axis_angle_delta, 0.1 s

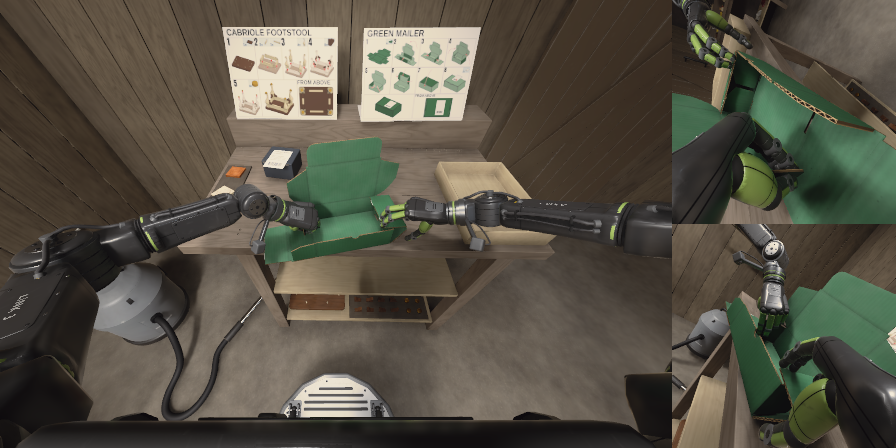R 500 -172 925, 15 46 -88, 26 84 48, 72, tips 15 5 124, 24 90 126, 6 93 125, -9 40 65, -22 39 60. L 541 84 879, 44 -1 -90, 3 100 0, 0, tips 13 -33 124, 22 -43 123, 5 -46 122, -10 -44 55, -22 -42 51. Base. Head 0 49. Camera 98 -2 1409, 66 0 -75, 0 -100 0

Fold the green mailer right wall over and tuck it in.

right position: 0.4 -0.3 -0.2; rotation: 0.12 0.01 0.99 4.5; gripper: 7.2; thumb: 0.0 0.0 0.0; index: 0.0 0.0 0.0; middle: 0.0 -0.2 0.0; ring: 0.0 0.0 0.0; little: 0.0 0.0 0.0
left position: -0.3 0.2 -1.3; rotation: 0.01 0.99 -0.14 1.2; thumb: 0.7 -4.1 -2.2; index: -0.5 1.5 -0.9; middle: -0.1 1.2 -0.8; ring: 0.0 0.1 0.1; little: 0.1 0.1 0.0
head: 0.1 -0.1
